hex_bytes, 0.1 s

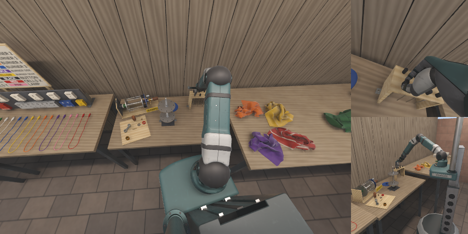R 176 726 770, -13 99 8, 26 -4 96, 2, tips 15 34 124, 16 57 125, 6 44 66. Camera 926, 0 82 58, 100 0 0

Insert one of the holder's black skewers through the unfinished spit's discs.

82680C6F5800800800FE68008008008008008008018017EB
